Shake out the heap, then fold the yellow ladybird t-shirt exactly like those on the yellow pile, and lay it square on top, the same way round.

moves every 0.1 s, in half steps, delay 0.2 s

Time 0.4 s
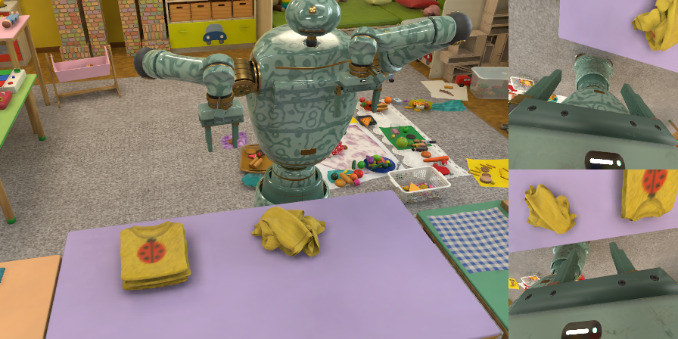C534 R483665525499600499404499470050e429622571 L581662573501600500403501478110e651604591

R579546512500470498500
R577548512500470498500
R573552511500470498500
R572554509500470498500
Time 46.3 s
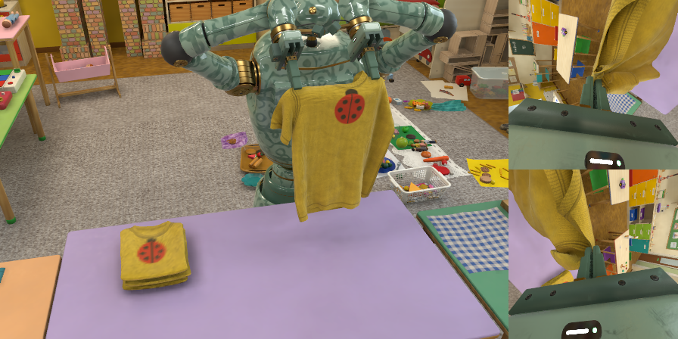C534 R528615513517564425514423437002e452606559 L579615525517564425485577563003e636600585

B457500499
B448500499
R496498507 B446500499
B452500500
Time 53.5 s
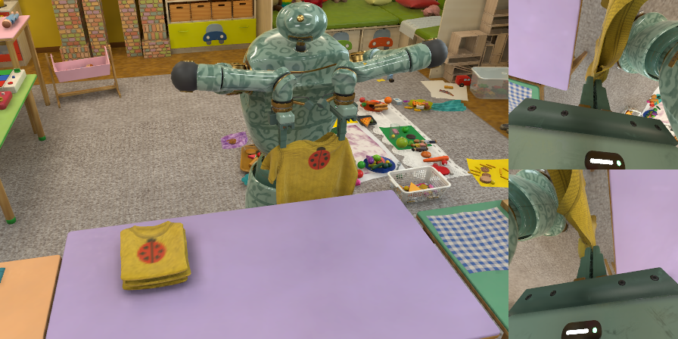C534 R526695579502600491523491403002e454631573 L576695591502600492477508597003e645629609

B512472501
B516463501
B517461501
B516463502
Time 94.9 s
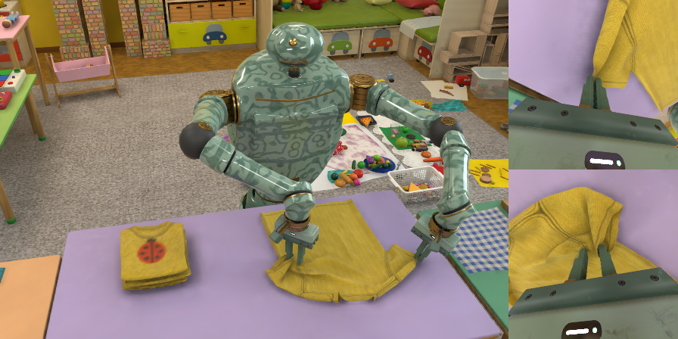C534 R529730485500600500413499550022e467645505 L617733489481597518430474567003e643667549

R494472499500482500500
R487484495500476500500
R483490494500472500500
R477496493500470500500
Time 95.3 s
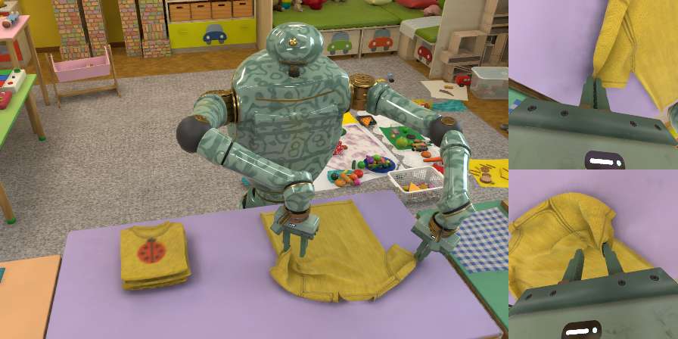C534 R529723485500600500410500543036e465642505 L617733489481597518430474567003e643667549

R473498490500468500500
R471498490500468500500
R471500490500468500500
R475502493500468500500
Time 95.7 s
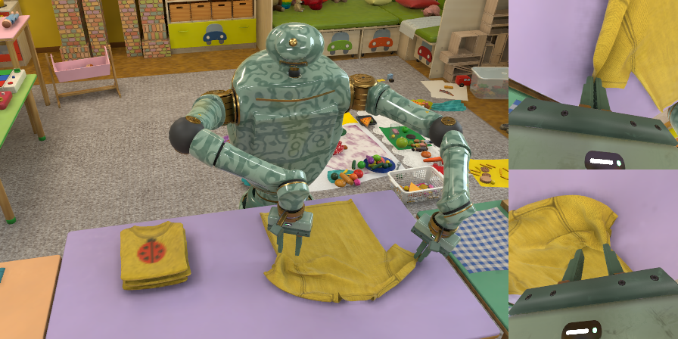C534 R524721483500600500402500520036e459644506 L617733489481597518430474567003e643667549

R479502494500470500500
R481504494500470500500
R481508494500470500500
R483510494500468500500
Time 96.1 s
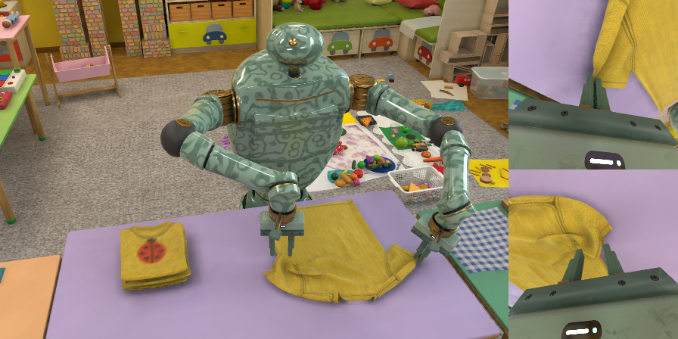C534 R518721481500600500400500497036e454646507 L617733489481597518430474567003e643667549

R483510492500468500500
R485514495500470500500
R487516495500470500500
R488514498500476500500
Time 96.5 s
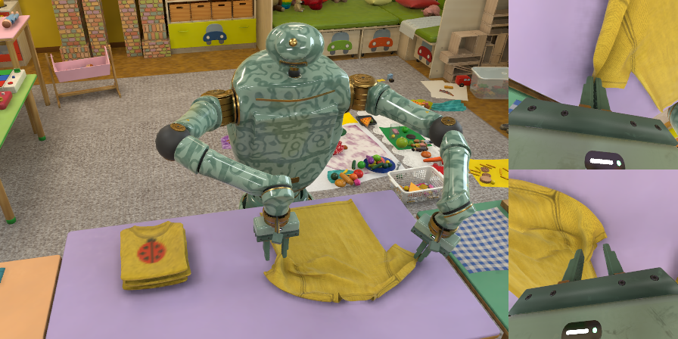C534 R515723479500600501404500474036e451650507 L617733489481597518430474567003e643667549

R490510498500482500500
R496506499
hold
hold
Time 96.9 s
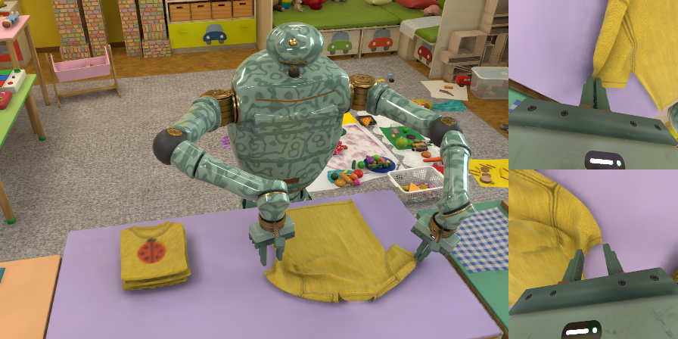C534 R513725479499600501409500459036e449652507 L617733489481597518430474567003e643667549

hold
R495512497
R489524494498502500500
R487532493498504500500
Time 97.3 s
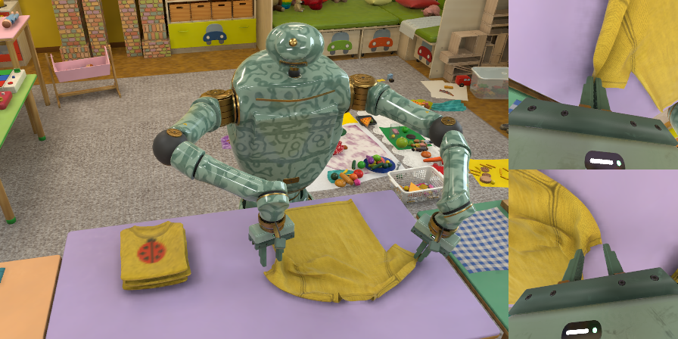C534 R512725479499600501409500458036e449652507 L617733489481597518430474567003e643667549

R488530491500504500500
R488530491500504500500
R489526492500504500500
R493518496
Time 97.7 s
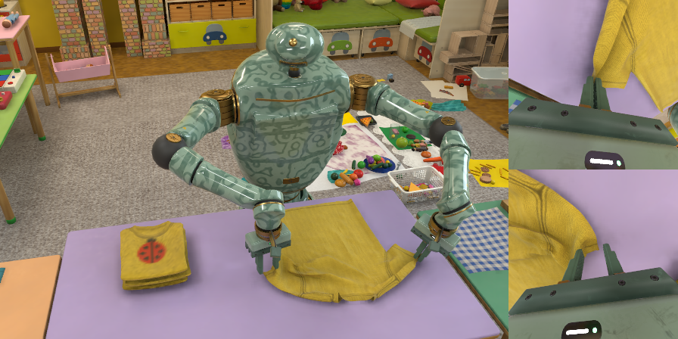C534 R510731477499600501408500460036e449655507 L617733489481597518430474567003e643667549

hold
hold
hold
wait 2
R500502502
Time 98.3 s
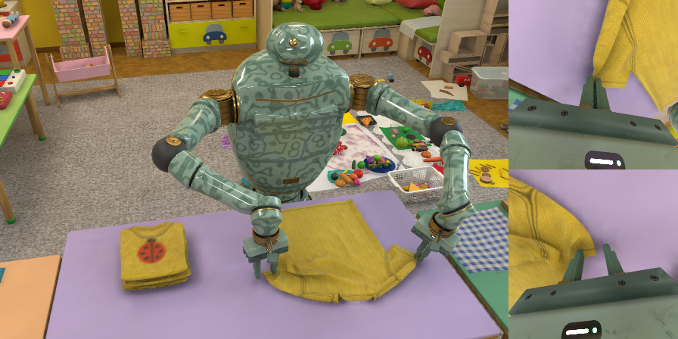C534 R509734476499600501408500462036e448658507 L617733489481597518430474567003e643667549

R500504502
R500506500
R500506500
R500506500
R500506502
R500506502
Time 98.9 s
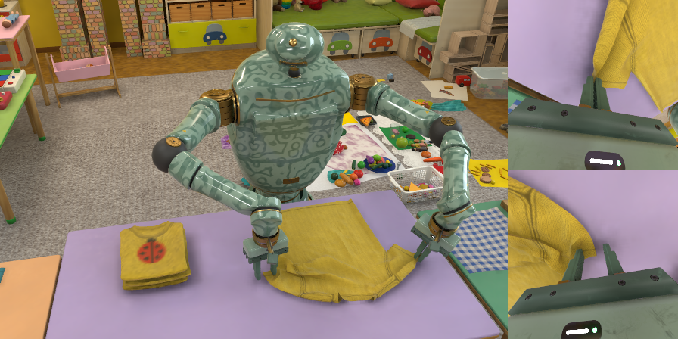C534 R509735476499600501408500462036e448658507 L617733489481597518430474567003e643667549

R500506502
R500506502
R500506502
R500506502
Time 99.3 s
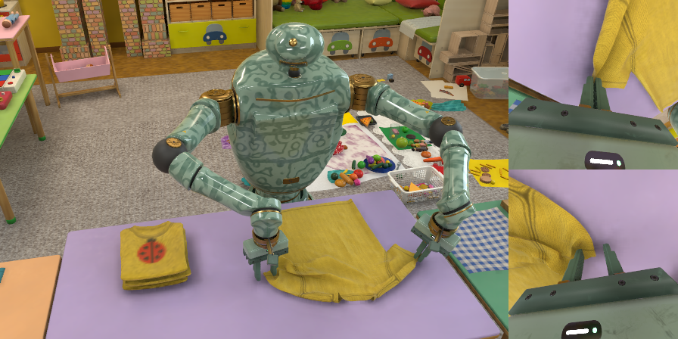C534 R509736476499600501408500462036e448659507 L617733489481597518430474567003e643667549

R500506500
R500502500
hold
R500502502
hold
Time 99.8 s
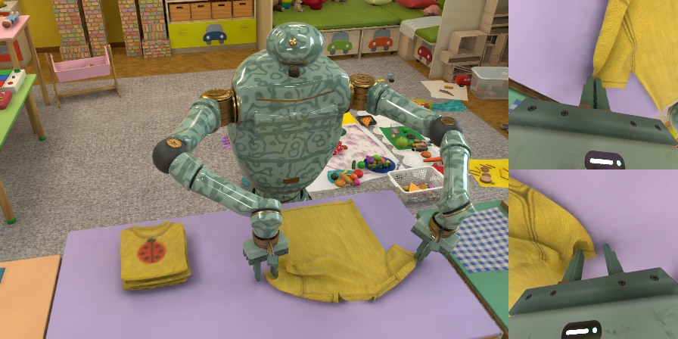C534 R509736476500600501408500462036e448659507 L617733489481597518430474567003e643667549

hold
hold
R500502500500500500464
hold
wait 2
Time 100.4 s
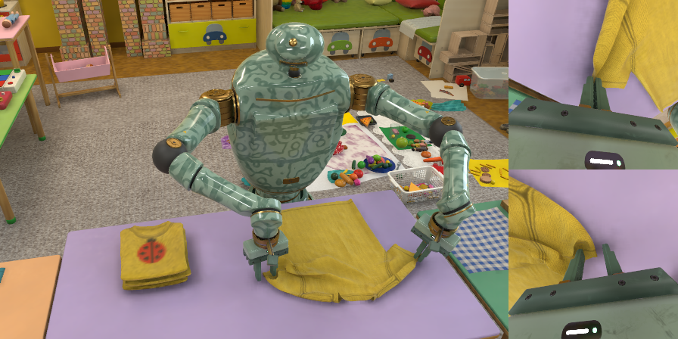C534 R509736476500600501408500462005e448659507 L617733489481597518430474567003e643667549

R500504502
hold
hold
hold
R498504500
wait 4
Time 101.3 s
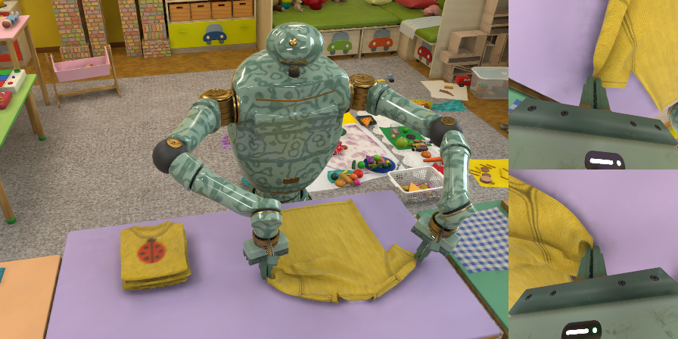C534 R509736476500600501408500461003e448659507 L617733489481597518430474567003e643667549

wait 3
R498500500498496500500
R496494497498490500500
R497486493500484500500
R498482491500478500500
R498480489498476500500
R496482489498476500500
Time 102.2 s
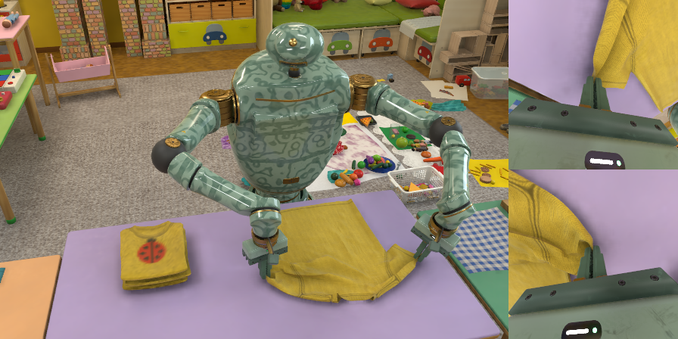C534 R508734475500600501411500454003e448658507 L617733489481597518430474567003e643667549

R496486489500478500500
R496490489500478500500
R497494487500476498500
R497498487502478498500
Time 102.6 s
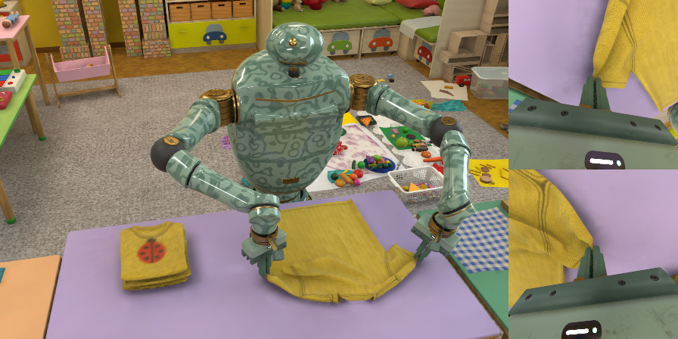C534 R508730472500600500421500439003e447658507 L617733489481597518430474567003e643667549

R499500487505480495500
R500502488508480493500
R499502485509480494500
R499502485509480494500
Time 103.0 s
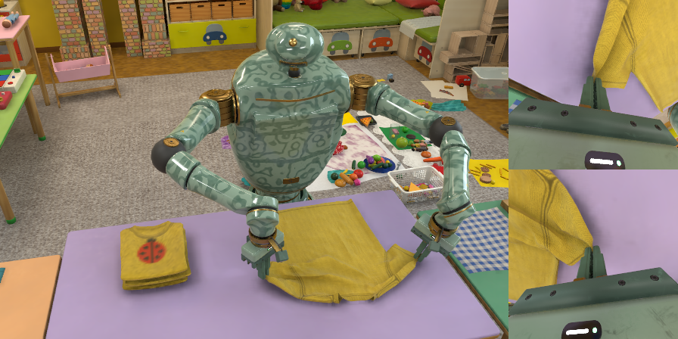C534 R507730469502600503431504427003e448660507 L617733489481597518430474567003e643667549

R499504485509480494500
R499504485509480494500
R499506484509480494500
R498506481509480494500
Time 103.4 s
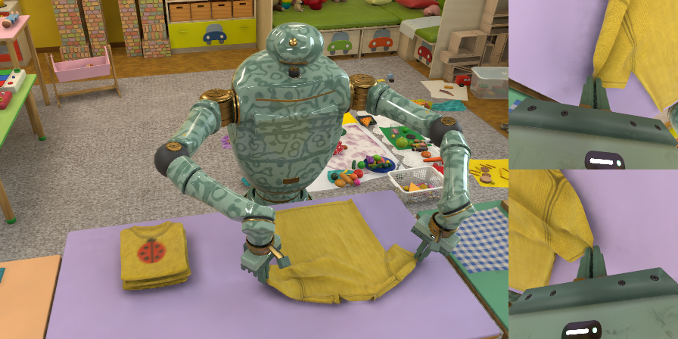C534 R507730466506599511443513419003e451662506 L617733489481597518430474567003e643667549

R498508481509480494500
R499508484509480494500
R499508485507484495500
R498508489505488497500
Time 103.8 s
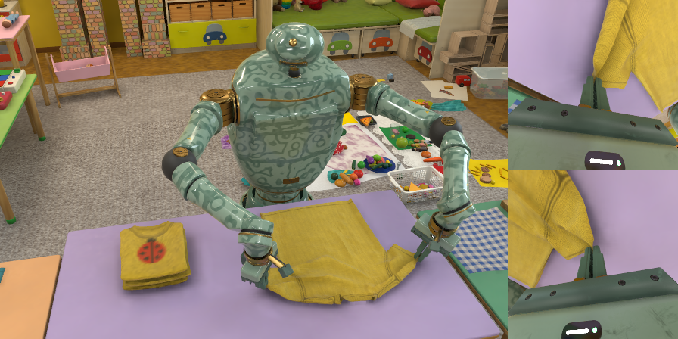C534 R506731462508598520457521412003e456666505 L617733489481597518430474567003e643667549

R499504494
hold
hold
hold
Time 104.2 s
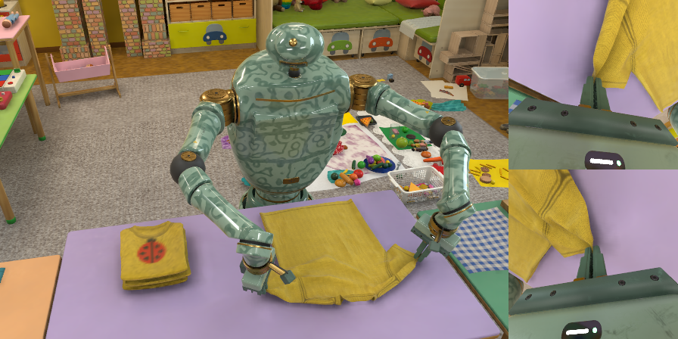C534 R506732460508597524464525410003e459667504 L617733489481597518430474567003e643667549

R500504502
R499508504
R497512505
R497512505
R499510506
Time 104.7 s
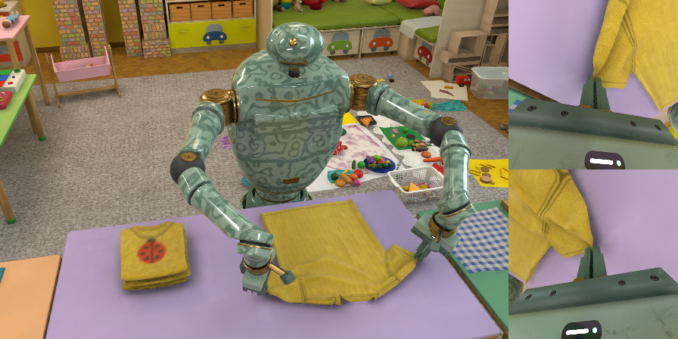C534 R506733461508597524463525410003e459668504 L617733489481597518430474567003e643667549

R499508506
hold
hold
hold
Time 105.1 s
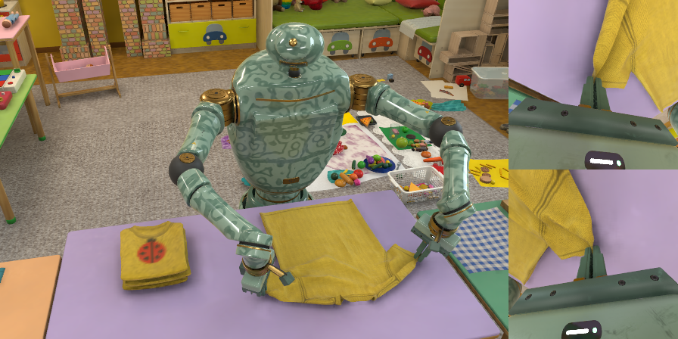C534 R506735462508597524463525410003e458669505 L617733489481597518430474567003e643667549

R498502498500500500533
R497502493
R496500489
R496498489
R497498493
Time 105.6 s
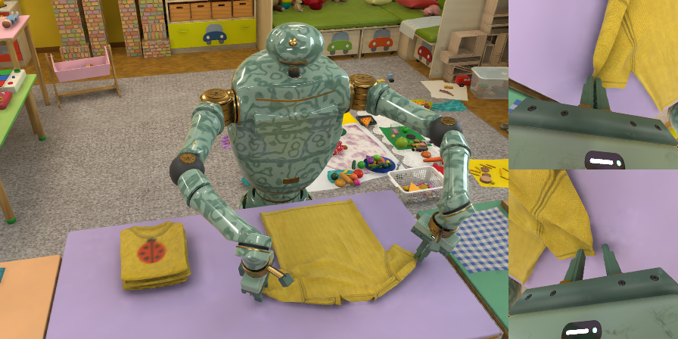C534 R505735460508597524463525410036e459669504 L617733489481597518430474567003e643667549

hold
hold
hold
R500476500
R500452498500498500500
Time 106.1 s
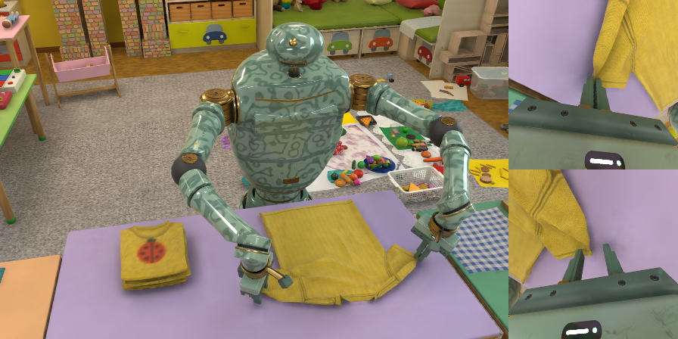C534 R505735459508597524463525410036e460669504 L617733489481597518430474567003e643667549

R502448498498490500500
R503458505494480499500
R507468514492472498500e487470501
R512474521492470498500
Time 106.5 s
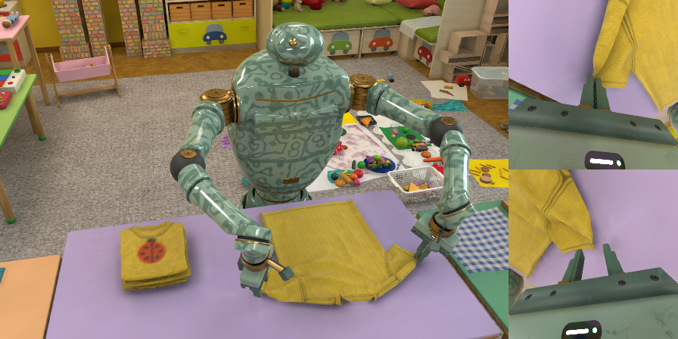C534 R505727459507597524466525409036e459665504 L617733489481597518430474567003e643667549

R518480530492466498500
R523482537490466498500
R527486546490466498500
R530486551492466498500
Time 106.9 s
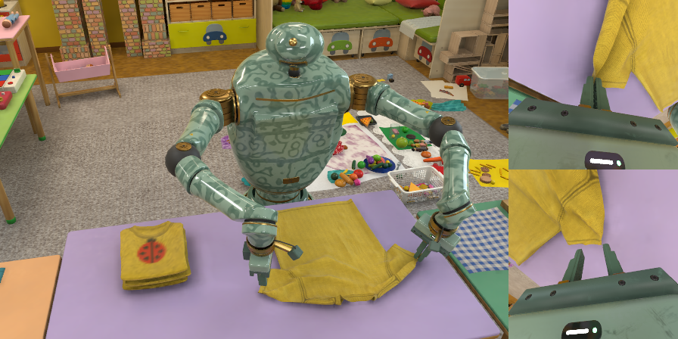C534 R508720464503598518491518402036e455660505 L617733489481597518430474567003e643667549

R536488554492466500500
R539490559490466500500
R540494561490468498500
R541494560492468498500
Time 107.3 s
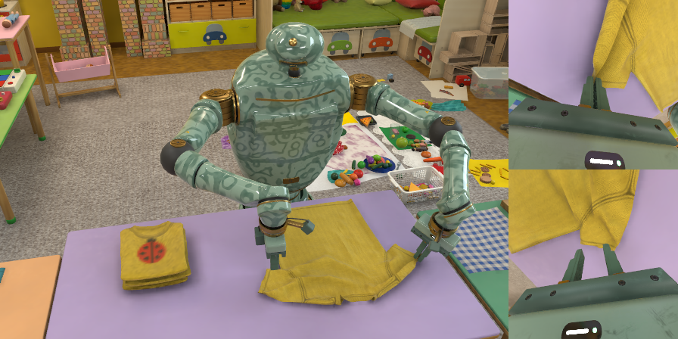C534 R516717474500599511516511402036e454658505 L617733489481597518430474567003e643667549

R541496560492466498500
R543498560492466498500
R541500558492466498500
R542500556494466499500
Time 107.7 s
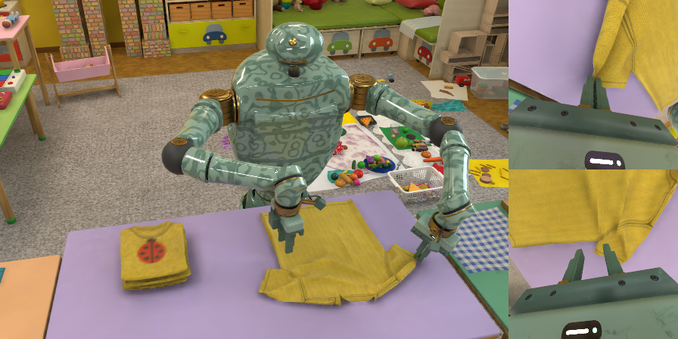C534 R524716487499600504539504408036e456658505 L617733489481597518430474567003e643667549

R542502554496466499500
R542504552498466500500
R546504553500464500500
R548504553500464500500
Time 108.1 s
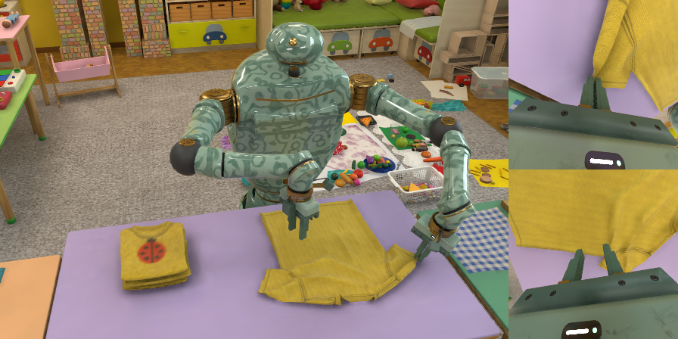C534 R534715498500600499561500421036e463658503 L617733489481597518430474567003e643667549

R551504551500466500500
R553504552500466498500
R554506554502464498500
R554508556502464500500
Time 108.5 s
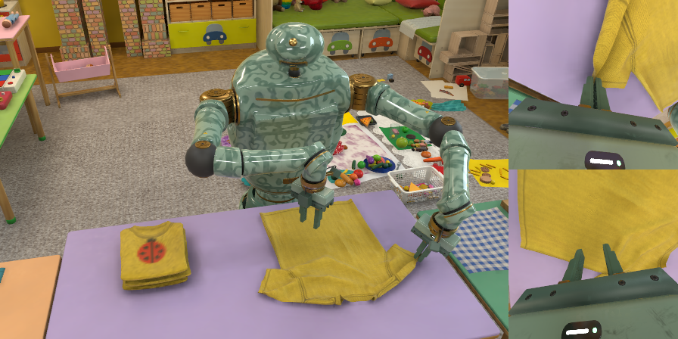C534 R544716509499600499580500439036e474659503 L617733489481597518430474567003e643667549

R554508556500466500500
R556508556500466500500
R555510558500464498500
R555510558500464498500
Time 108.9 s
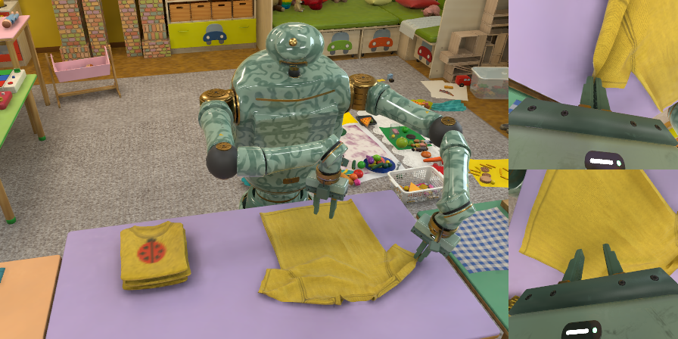C534 R555717519499600500591500459036e485661503 L617733489481597518430474567003e643667549

R554512562500466500500
R553512562500466500500
R550516565500466498500
R547520567500466498500
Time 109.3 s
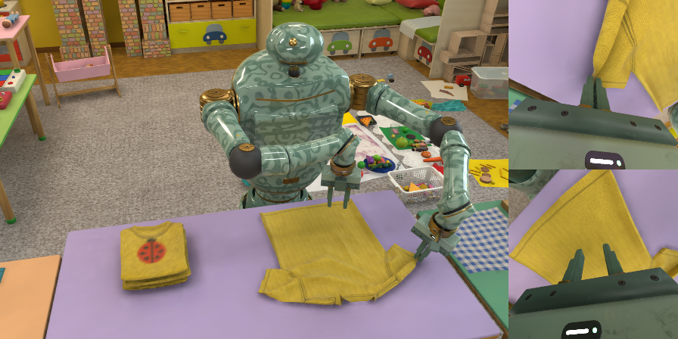C534 R568719533499600500599501488036e503664508 L617733489481597518430474567003e643667549

R545534571500468498500
R542546572500470498500
R532544562500478500500
R523534548498484500500
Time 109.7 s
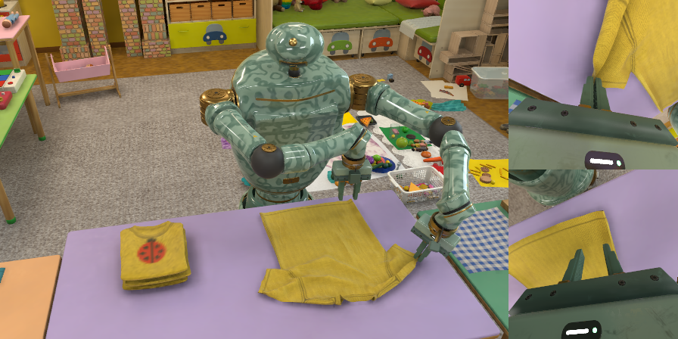C534 R577723546499600500600501510036e513668514 L617733489481597518430474567003e643667549

R511520527
R504508509500496498500
Re496506497
hold
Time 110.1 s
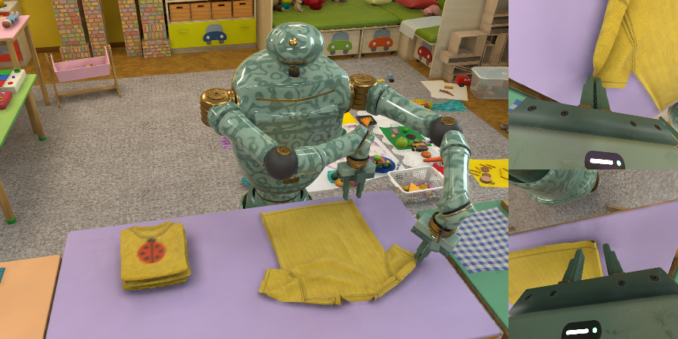C534 R583731556499600499597501522036e521674520 L617733489481597518430474567003e643667549

hold
R498508498500502500494
R498516498
R501520496500500500500
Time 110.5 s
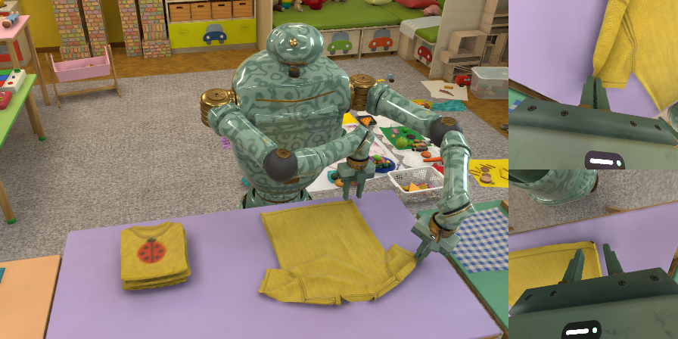C534 R583731556500600500597500523034e521675520 L617733489481597518430474567003e643667549

R501518496
R500512500
hold
hold
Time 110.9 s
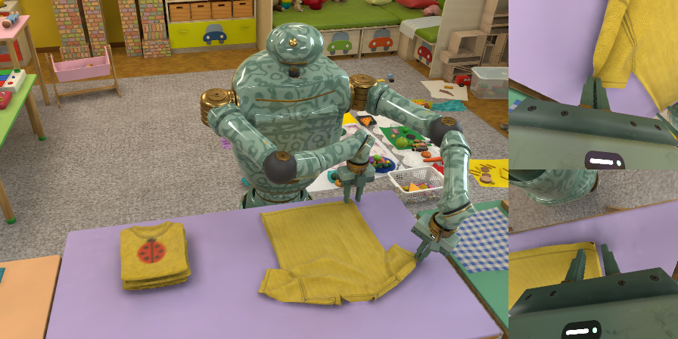C534 R583734555500600500597500523030e520677520 L617733489481597518430474567003e643667549

R500502500
hold
R500504500
hold
R500506502
R500506502
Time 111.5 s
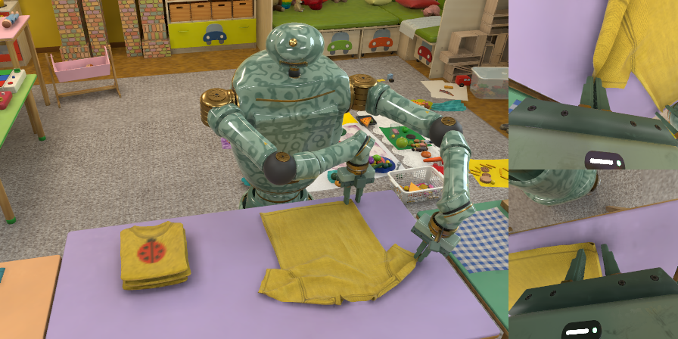C534 R583735555500600500597500523030e520678520 L617733489481597518430474567003e643667549

R500506500
R498506500
R498506500
R500506502
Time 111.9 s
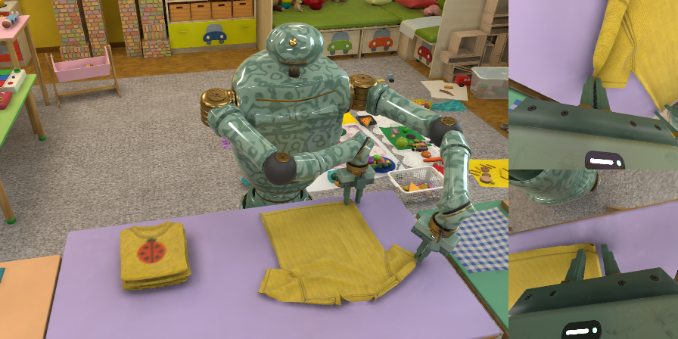C534 R583736555500600500597500522030e520679520 L617733489481597518430474567003e643667549

R500506502
R500506502
R500506500
R500508500
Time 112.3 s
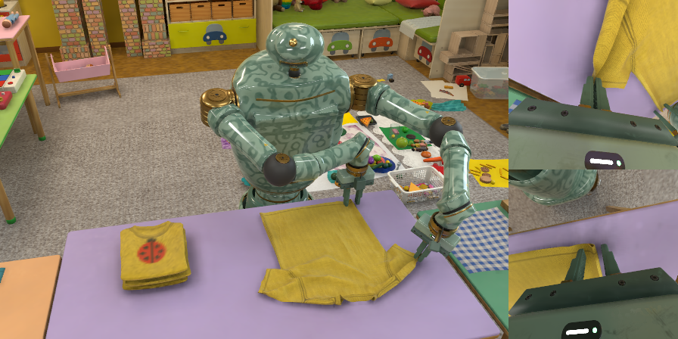C534 R583736555500600500597500522030e520679520 L617733489481597518430474567003e643667549

R500502502
hold
hold
hold
R500502500
